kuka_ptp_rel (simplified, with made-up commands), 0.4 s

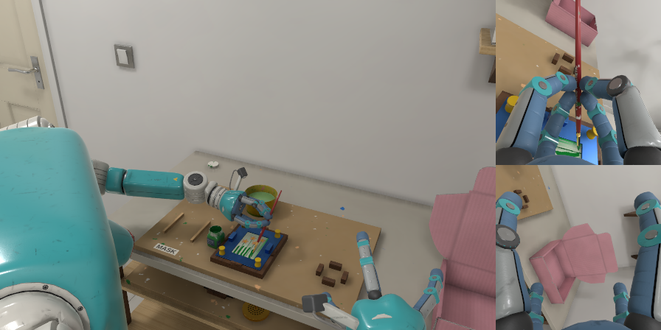R joints 14 47 19 125 94 -65 46, 438 -284 361, 59 78 -22, 78 -48 40, 126, tips 0 -73 123, 72 0 123, 0 72 123, -72 0 123. L joints 17 46 -28 97 -61 23 -87, 523 206 126, 61 -77 -15, -9 -26 96, 9, tips 0 11 122, 11 0 123, 0 -11 122, -11 0 122. Torso joints 478. Base. Camera 104 -590 771, 37 80 -48, 91 -41 1

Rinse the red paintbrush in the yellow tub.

L: PTP_REL {A1 0.66, A2 -1.72, A3 1.59, A4 -3.67, A5 1.16, A6 2.90, A7 -2.49}
L: GRIP(0.0)
